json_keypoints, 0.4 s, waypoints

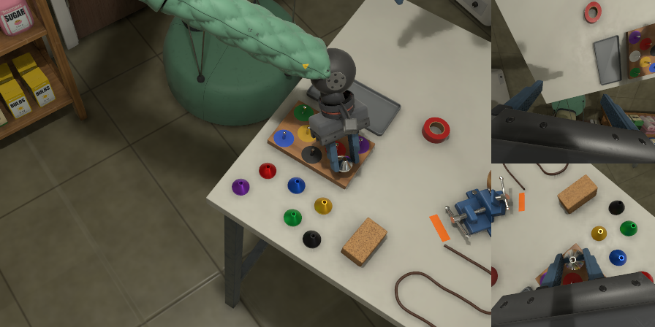R 904 -185 68, 50 0 -87, 0 -100 0, 37. L 698 90 252, 0 0 -100, 0 -100 0, 110. Camera 1366 -673 1202, -42 23 -88, 44 90 3
{"right": {"points": [844.6, -185.4, 171.6, 904.3, -156.8, 67.6, 904.3, -213.5, 67.4]}, "left": {"points": [698.6, 89.6, 372.2, 698.4, 24.8, 252.2, 698.3, 154.8, 252.3]}}

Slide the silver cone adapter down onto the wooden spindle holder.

{"right": {"points": [843.8, -186.5, 168.6, 903.5, -162.5, 64.6, 903.5, -209.6, 64.4]}, "left": {"points": [698.4, 89.6, 372.3, 698.3, 24.7, 252.2, 698.2, 154.7, 252.3]}}
